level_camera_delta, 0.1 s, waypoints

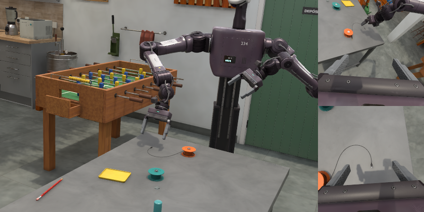R 18 619 1693, -24 87 -44, -89 -1 46, 106. L 423 409 1858, -80 57 -18, -43 -35 83, 110. Base. Camera 688, 2 27 96, 100 -7 0

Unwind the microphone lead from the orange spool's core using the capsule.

R495530495500500499496 L501499501500500500500 B500500500
